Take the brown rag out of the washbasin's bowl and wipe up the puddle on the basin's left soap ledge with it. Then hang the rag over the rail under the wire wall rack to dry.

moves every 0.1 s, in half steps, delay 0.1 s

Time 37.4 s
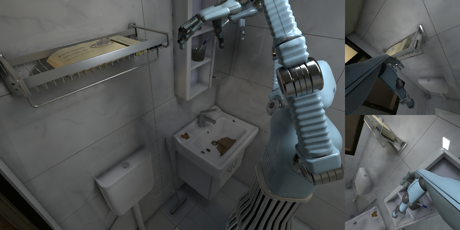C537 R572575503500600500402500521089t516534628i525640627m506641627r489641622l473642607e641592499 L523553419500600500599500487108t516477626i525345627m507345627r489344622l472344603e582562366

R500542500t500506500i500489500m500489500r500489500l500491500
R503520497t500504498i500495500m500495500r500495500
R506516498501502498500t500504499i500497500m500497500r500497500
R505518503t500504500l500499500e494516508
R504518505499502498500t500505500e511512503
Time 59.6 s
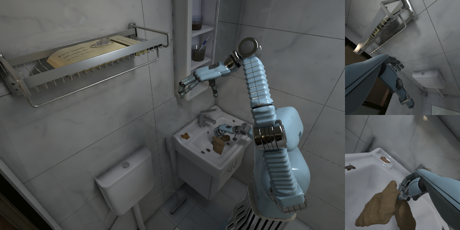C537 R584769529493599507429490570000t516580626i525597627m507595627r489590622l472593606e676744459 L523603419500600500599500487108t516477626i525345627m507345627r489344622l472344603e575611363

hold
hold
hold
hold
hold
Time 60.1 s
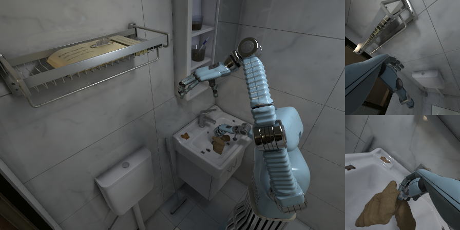C537 R584769529493599507429490570000t516580626i525597627m507595627r489590622l472593606e676744459 L523603419500600500599500487108t516477626i525345627m507345627r489344622l472344603e575611363

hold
R469468488506504507500
R439438477512508513500
R426432476515512514500
R422438484514512512500
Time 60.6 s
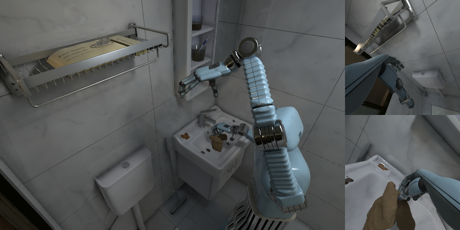C537 R578762527489599512432483572000t516580626i525597627m507595628r489590622l472593606e670749459 L523603419500600500599500487108t516477626i525345627m507345627r489344622l472344603e575611363

R417452494514512511500
R411466504516514510500
R405480512516518510500
R401488517513518509500
R399492520513518509500
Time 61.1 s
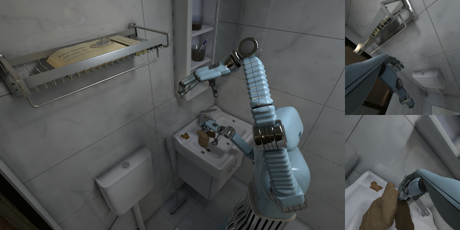C537 R550750527481594529447465578000t516580626i525597627m507595628r489590622l472593606e640763461 L523603419500600500599500487108t516477626i525345627m507345627r489344622l472344603e575611363

R398494522515518508500
R398494520515518508500e394502496
R399496520514518506500e408490513
R408502519512516507500e419486510
R422508517511514507500e430486496
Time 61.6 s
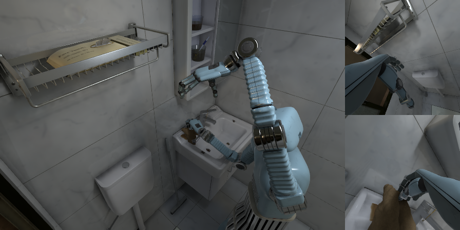C537 R525748533481588543463453580000t515580626i525597627m507596628r489590622l472593606e609765461 L523603418500600500599500487108t516477626i525345627m507345627r489344622l472344603e575611363

R447524510507508504500
R468538503504504501500
R485548500e506502500
R493552498e516504506
R495554497e519502507
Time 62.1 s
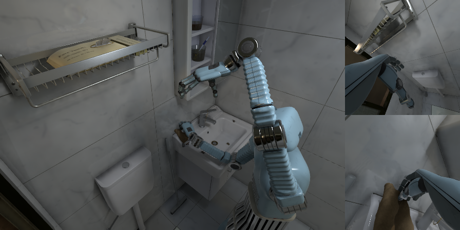C537 R511756536482585550471447580000t515580626i525597627m507596628r489590622l472593606e598763460 L523603418500600500599500487108t516477626i525345627m507345627r489344622l472344603e575611363

R493552496e513502502
R495550497e507504496
R495548497e505504494
R498530499
hold
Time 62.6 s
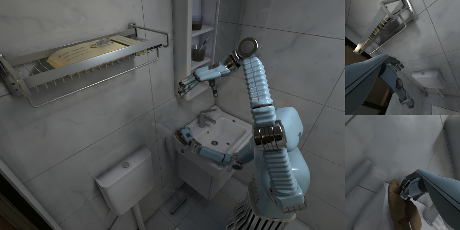C537 R509770535482585550471447580000t515580626i525597627m507596628r489590622l472593606e601763460 L523603418500600500599500487108t516477626i525345627m507345627r489344622l472344603e575611363

hold
R498504501500500500500
hold
hold
hold
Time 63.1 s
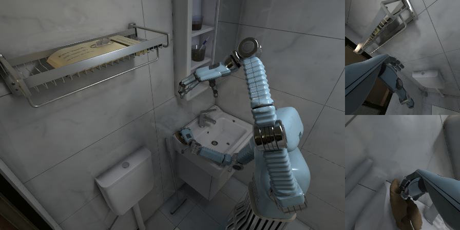C537 R509770535482585550471447580000t515580626i525597627m507596628r489590622l472593606e601764459 L523603418500600500599500487108t516477626i525345627m507345627r489344622l472344603e575611363

R494506502
R495510504
R504508513
R513506523
R520504532
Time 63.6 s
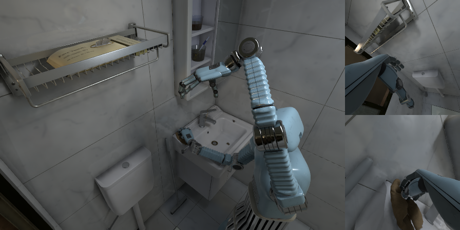C537 R510771536481585550471447579000t515580626i524597627m507596628r489590622l472593606e601764460 L523603418500600500599500487108t516477626i525345627m507345627r489344622l472344603e575611363

R522504533
R522504533
R522506533
R525506536
R524506537
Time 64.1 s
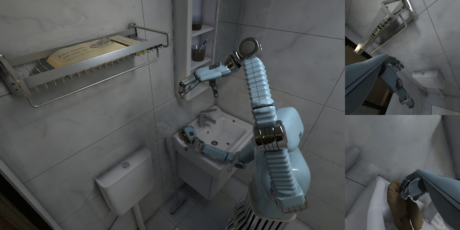C537 R516771542481585550470447579000t515580626i524596627m507596628r489590622l472593606e606764463 L523603418500600500599500487108t516477626i525345627m507345627r489344622l472344603e575611363

R523506535
R521506534
R522506531
R520506525
R519506509
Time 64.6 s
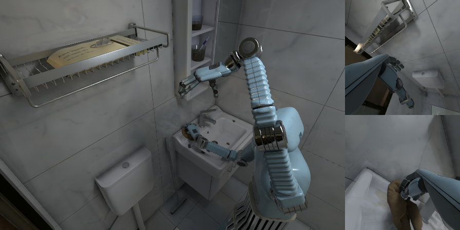C537 R523771549481585550470447579000t515580626i524596627m507596628r489590622l472593606e612763466 L523603418500600500599500487108t516477626i525345627m507345627r489344622l472344603e575611363

R518506490
R516504478
R515504473
R504504472
R491504471
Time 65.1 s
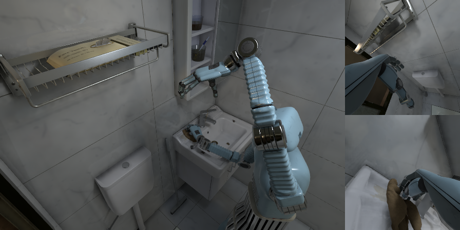C537 R527772545482585550471447579000t515580626i525597627m507596628r489590622l472593606e616765463 L523603418500600500599500487108t516477626i525345627m507345627r489344622l472344603e575611363

R483504472
R477504473
R475504474
R474504475
R474504475
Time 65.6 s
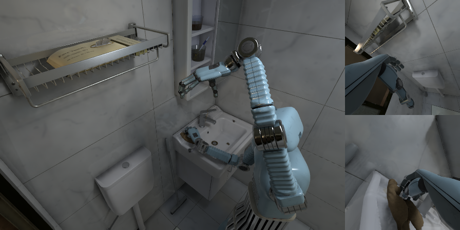C537 R522772538482585550471447579000t515580626i525597627m507596628r489590622l472593606e613766459 L523603418500600500599500487108t516477626i525345627m507345627r489344622l472344603e575611363

R475504474
R475504474
R474506476
R475504487
R474504497
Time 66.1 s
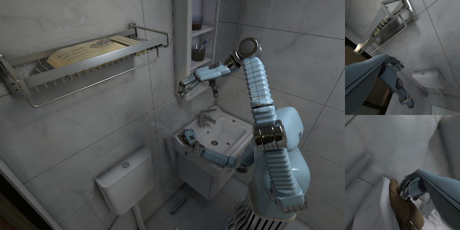C537 R515772532482585550471447579000t515580626i525597627m507596628r489590622l472593606e607766455 L523603418500600500599500487108t516477626i525345627m507345627r489344622l472344603e575611363

R474506512
R477506521
R485504525
R493504525
R506506527
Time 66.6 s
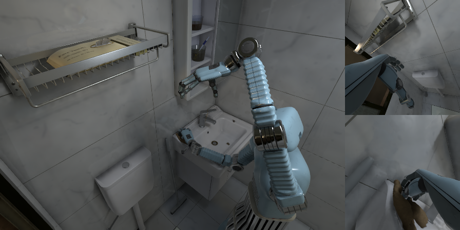C537 R509772535482585550471447580000t515580626i524596627m507596628r489590622l472593606e601764458 L523603418500600500599500487108t516477626i525345627m507345627r489344622l472344603e575611363

R518506532
R522508537
R524510539
R524508539
R522506537
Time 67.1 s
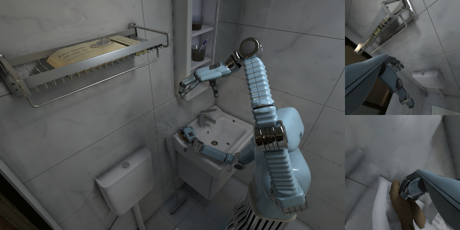C537 R515772541481585550470447579000t515580626i524596627m507596628r489590622l472593606e604764461 L523602418500600500599500487108t516477626i525345627m507345627r489344622l472344603e575611363

R522506537
R521506535
hold
R501506516
hold
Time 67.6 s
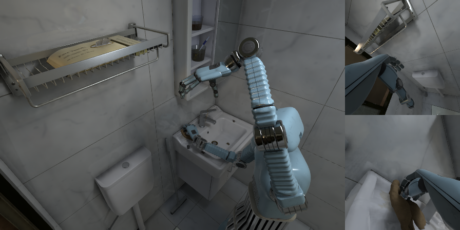C537 R520771547481585550470447579000t515580626i524596627m507596628r489590622l472593606e609764464 L524602418500600500599500486108t516477626i525345627m507345627r489344622l472344603e575611363

hold
R502480501
R508452491
R506440479499496498500
R505434467499490496500
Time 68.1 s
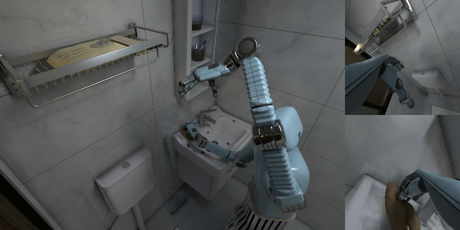C537 R521765545482585549470447580000t515580626i525597627m507596628r489590622l472593606e609764464 L523603419500600500599500487108t516477626i525345627m507345627r489344622l472344603e575611363

R496436457496482493500e515492523
R485438450495474491500e514488533
R481438445495468489500e510486541
R480438441494466487500e503480545
R478438440494464487500e494474550
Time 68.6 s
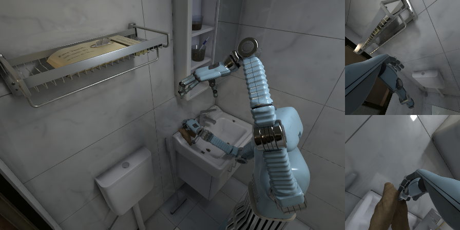C537 R518749534478588543452452574000t515580626i525597627m507596628r489590622l472593606e613762470 L523603419500600500599500487108t516477626i525345627m507345627r489344622l472344603e575611363

R477440444495466489500e487472548
R485464465496480493500
hold
R499498498
hold
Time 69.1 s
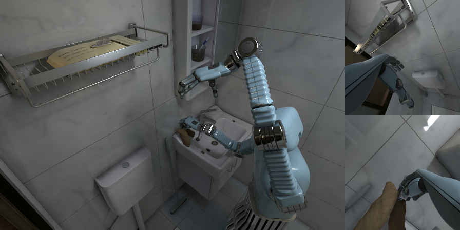C537 R514738522477591534433460562000t516580626i525597627m507596628r489590622l472593606e611757479 L523603419500600500599500487108t516477626i525345627m507345627r489344622l472344603e575611363

hold
hold
hold
hold
hold
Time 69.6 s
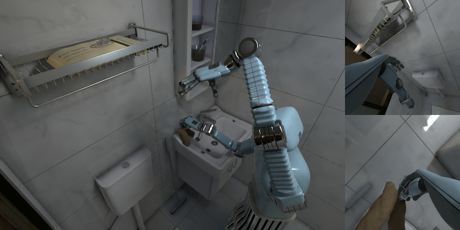C537 R514738522477591534433460562000t516580626i525597627m507596628r489590622l472593606e611757479 L523603419500600500599500487108t516477626i525345627m507345627r489344622l472344603e575611363

hold
hold
hold
hold
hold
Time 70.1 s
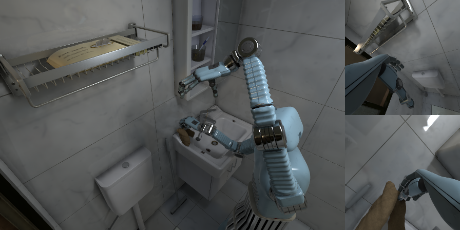C537 R514738522477591534433460562000t516580626i525597627m507596628r489590622l472593606e611757479 L523603419500600500599500487108t516477626i525345627m507345627r489344622l472344603e575611363

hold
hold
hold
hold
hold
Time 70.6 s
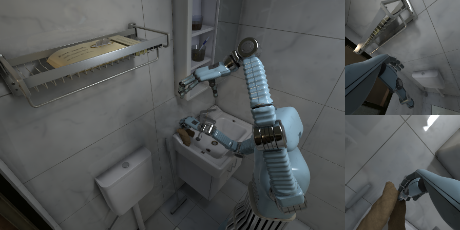C537 R514738522477591534433460562000t516580626i525597627m507596628r489590622l472593606e611757479 L523603419500600500599500487108t516477626i525345627m507345627r489344622l472344603e575611363

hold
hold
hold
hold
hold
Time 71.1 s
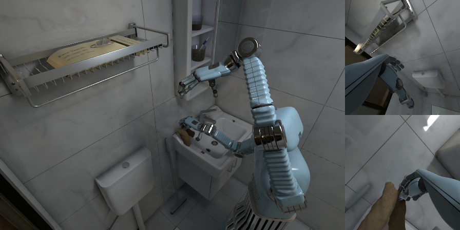C537 R514738522477591534433460562000t516580626i525597627m507596628r489590622l472593606e611757479 L523603419500600500599500487108t516477626i525345627m507345627r489344622l472344603e575611363

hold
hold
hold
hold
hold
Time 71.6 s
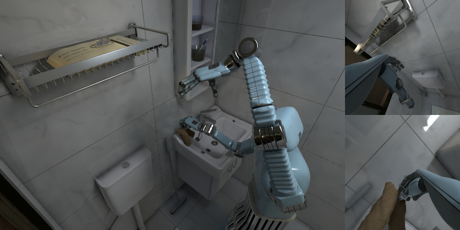C537 R514738522477591534433460562000t516580626i525597627m507596628r489590622l472593606e611757479 L523603419500600500599500487108t516477626i525345627m507345627r489344622l472344603e575611363

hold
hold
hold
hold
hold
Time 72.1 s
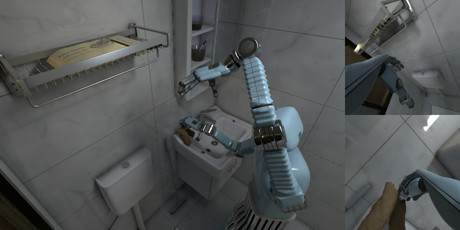C537 R514738522477591534433460562000t516580626i525597627m507596628r489590622l472593606e611757479 L523603419500600500599500487108t516477626i525345627m507345627r489344622l472344603e575611363

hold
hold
R498498494499498498500
R490496466501490496500
R479494437502480493500
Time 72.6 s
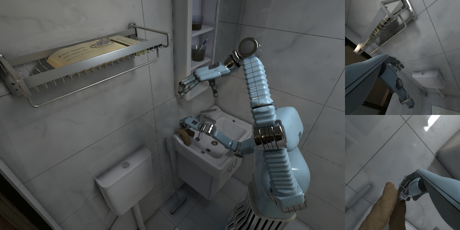C537 R513738521478591534432461561000t516580626i525597627m507596628r489590622l472593606e610757479 L523603419500600500599500487108t516477626i525345627m507345627r489344622l472344603e575611363

R474492426502478491500
R473490425502478491500
R473492423502476491500
R474492428502478493500
R487496458503488495500
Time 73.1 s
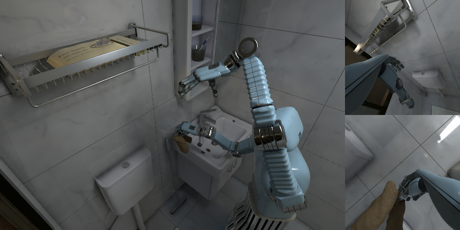C537 R506736500478592531417465544000t516580626i525597627m507595628r489590622l472593606e605756479 L523603419500600500599500487108t516477626i525345627m507345627r489344622l472344603e575611363

R496498487499496498500
hold
hold
hold
R502496499 L501496498
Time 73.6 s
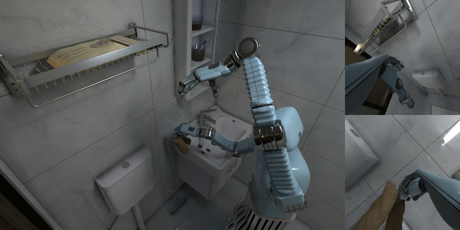C537 R505736497478593531415466541000t516580626i525597627m507595628r489590622l472593606e603755479 L523603419500600500599500487108t516477626i525345627m507345627r489344622l472344603e575611363

R502490499e502492499 L502490499e502492501
R500480500e500482494 L504480501e504480499
R500470500e501474489 L504470499e504472499
R501462498e501466489 L501462498e504464501
R501454498e499460490 L502456499e509460503
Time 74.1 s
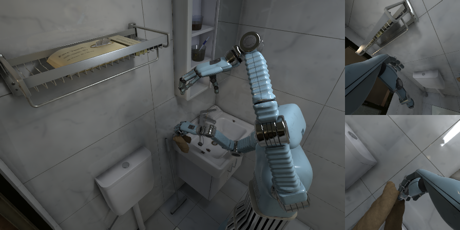C537 R505730497478593531415466541000t516580626i525597627m507595628r489590622l472593606e602752478 L524597418500600500599500487108t516477626i525345627m507345627r489344622l472344603e576607364

R500448500e495458491 L502448499e515458514
R500446500e494456493 L502446499e517460522
R500452500e498458494 L500452500e512460511
R500456500e500460494 L500456500501500502500e508460506
R502460499e502462493 L499460498e504462501
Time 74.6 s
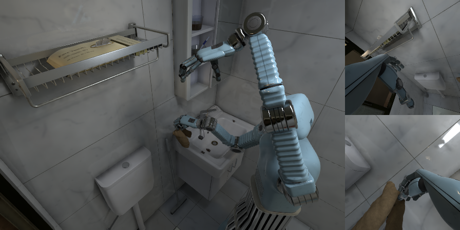C537 R505716497478593530415466541000t516580626i525597627m507595628r489590622l472593606e601740476 L524583419500600500599500487108t516477626i525345627m507345627r489344622l472344603e579596367

R502462499e504464493 L500464500e502462499
R500462500e502462493 L500462500e506462505
R500462500e503462495 L500460500e506462505
R500458500e501462496 L500458500e506462507
R499460498e502462493 L499460498e503462503
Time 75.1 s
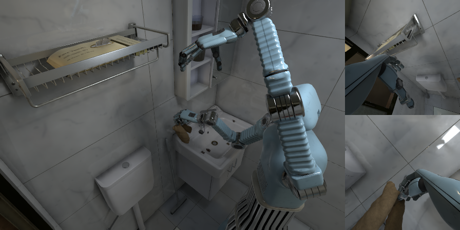C537 R505705497478593531415466541000t516580626i525597627m507595628r489590622l472593606e601729474 L524572419500600500599500486108t516477626i525345627m507345627r489344622l472344603e581585368

R499462498e504462493 L499464498e501462498
R500462500e503462495 L499462498e503462503
R502462499e503462495 L500462500e503462503
R502462499e503462495 L500462500e503462503
R499460498e500462494 L499460498500500500500e504462507
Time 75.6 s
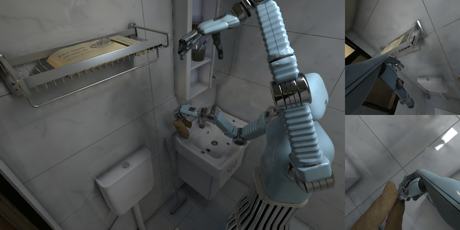C537 R505695497478593531415466541000t516580626i525597627m507595628r489590622l472593606e601718472 L523562419499600500599501487108t516477626i525345627m507345627r489344622l472344603e582574369

R499460498e500462494 L499462498e503462503
R500462500e503464495 L500464500e499462498
R500464500e503464495 L500462500e500462500
R500460500e500462494 L502460499e504462505
R500462500e500464494 L500462500e503462503
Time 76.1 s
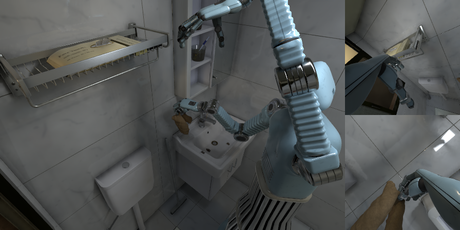C537 R505684497478593531415466541000t516580626i525597627m507595628r489590622l472593606e601707471 L523551419500600500599500487108t516477626i525345627m507345627r489344622l472344603e582564370

R501462498e500464494 L500462500500500500500e500462500
R501466498e503464491 L499466498e494460487
R500474500e507468489 L499474498e485460471
R500484500e505480490 L499484498e490474480
R499494498e500494494
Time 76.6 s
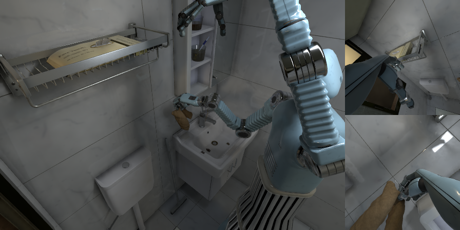C537 R505675497478593531415466541000t516580626i525597627m507595628r489590622l472593606e602698469 L523542419500600500599500487108t516477626i525345627m507345627r489344622l472344603e581553367

hold
hold
hold
hold
hold
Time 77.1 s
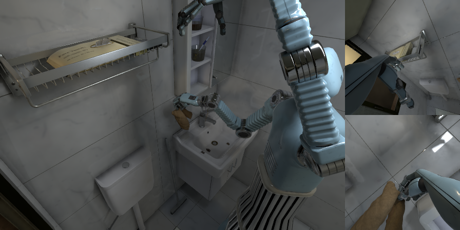C537 R505675497478593531415466541000t516580626i525597627m507595628r489590622l472593606e602697468 L523542419500600500599500487108t516477626i525345627m507345627r489344622l472344603e581552367

hold
hold
hold
hold
hold
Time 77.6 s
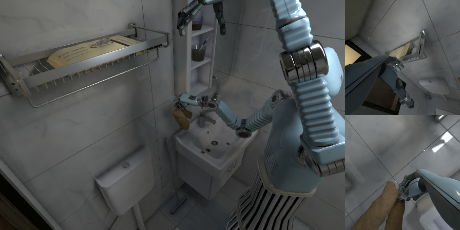C537 R505675497478593531415466541000t516580626i525597627m507595628r489590622l472593606e602697468 L523542419500600500599500487108t516477626i525345627m507345627r489344622l472344603e581552367

hold
hold
hold
R499496496502498499500
R491488476514492498500
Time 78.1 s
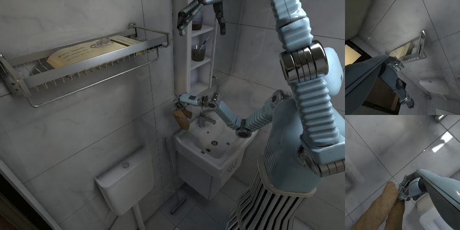C537 R505675497478593531415466541000t516580626i525597627m507595628r489590622l472593606e602697468 L523542419500600500599500487108t516477626i525345627m507345627r489344622l472344603e581552367

R482478455527484498500
R478472448530480497500
R478472446530480497500
R478472448530480497500
R478474448530480497500
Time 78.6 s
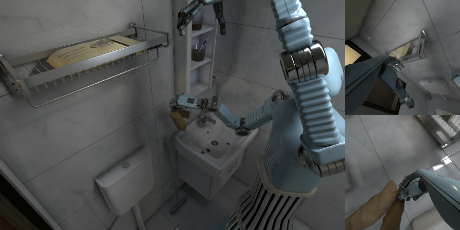C537 R499668485474583550410461518000t516580626i525597627m507595628r489590622l472593606e600695470 L523542419500600500599500487108t516477626i525345627m507345627r489344622l472344603e581552367

R478474448530480497500
R478474448530480497500
R478474448529480498500
R478474448529480498500
R478474448530480497500
